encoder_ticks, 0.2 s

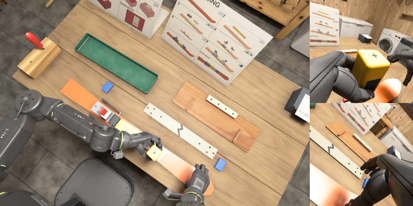R joints 122 77 -121 121 68 -60 50, 493 -321 152, 0 0 -100, 100 0 0, 74, tips 13 -4 105, 18 83 105, 3 83 106, -11 83 102, -23 81 89. L joints 74 21 -77 108 46 -45 104, 481 -156 195, -17 -81 -56, -98 20 1, 37, tips 13 -14 105, 17 -63 105, 3 -63 106, -11 -63 102, -24 -57 92. Torso joints 651. Base. Camera 474 -145 972, 20 12 -97, 58 -81 2
3432,2927,668,3423,2824,1369,2615,74,13,-4,105,18,83,105,3,83,106,-11,83,102,-23,81,89,2890,2292,1172,3282,2571,1536,3230,37,13,-14,105,17,-63,105,3,-63,106,-11,-63,102,-24,-57,92,651,0,0,2048

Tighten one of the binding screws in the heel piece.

3431,2927,667,3423,2823,1370,2615,74,13,-4,105,18,83,105,3,83,106,-11,83,102,-23,83,88,2879,2281,1188,3306,2508,1475,3298,21,14,-41,98,17,-49,102,4,-53,103,-10,-59,101,-23,-58,92,651,0,0,2048
